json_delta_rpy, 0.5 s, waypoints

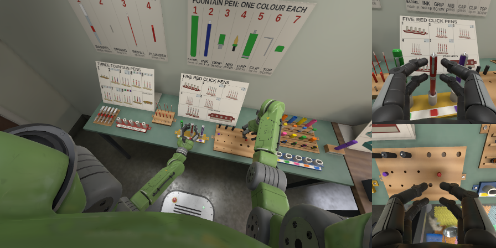R 539 -269 102, 0 1 -100, 1 -100 -1, 23, tips 18 -19 146, 18 19 146, -18 19 146, -18 -19 147. L 517 70 102, 99 -15 -2, -15 -99 0, 25, tips 19 20 146, 18 -20 146, -18 -20 146, -18 20 146. Base. Camera 99 14 840, 51 11 -85, 22 -98 0

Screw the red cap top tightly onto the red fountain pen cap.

{"right": {"position": {"x": 1.3, "y": -18.5, "z": -68.9}, "rotation": {"roll": -0.5, "pitch": -0.2, "yaw": -0.4}, "thumb": {"thumb_x": 0.0, "thumb_y": -0.5, "thumb_z": 0.5}, "index": {"index_x": 0.0, "index_y": 0.3, "index_z": -0.1}, "middle": {"middle_x": 0.0, "middle_y": -0.3, "middle_z": 0.0}, "ring": {"ring_x": 0.0, "ring_y": 0.2, "ring_z": 0.0}}, "left": {"position": {"x": 0.3, "y": 0.0, "z": 0.0}, "thumb": {"thumb_x": 0.0, "thumb_y": -0.7, "thumb_z": 0.0}, "index": {"index_x": 0.0, "index_y": -0.5, "index_z": -0.1}, "middle": {"middle_x": 0.0, "middle_y": -0.2, "middle_z": 0.4}, "ring": {"ring_x": 0.0, "ring_y": -0.6, "ring_z": 0.0}}, "base": {"forward": 0.0, "left": 0.1, "turn_left": 0.0}}
